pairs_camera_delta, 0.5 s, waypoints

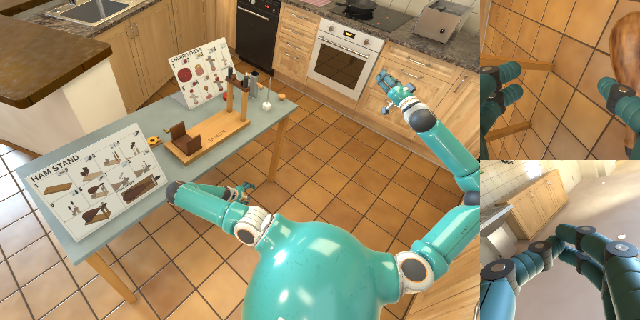R 524 -310 973, -22 -80 55, -90 -5 -43, 0, tips 0 -4 145, 12 4 147, -12 5 146. L 52 190 1467, 56 12 82, -27 96 4, 70, tips 0 44 146, 12 -43 147, -12 -43 146. Base. Camera 1788, 5 -66 -75

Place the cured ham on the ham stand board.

R: position x=-6 y=+82 z=+96 rotation rx=+0.0 ry=-0.1 rz=+0.0 thumb thumb_x=+0 thumb_y=+2 thumb_z=-1 index index_x=+0 index_y=-1 index_z=-1 middle middle_x=+0 middle_y=-1 middle_z=+0 | L: position x=-4 y=+83 z=+95 rotation rx=+0.2 ry=+0.0 rz=+0.0 grip=+1 thumb thumb_x=+0 thumb_y=+0 thumb_z=+0 index index_x=+0 index_y=+0 index_z=+0 middle middle_x=+0 middle_y=+0 middle_z=+0 | base forward=+0 left=+0 turn_left=+0.0
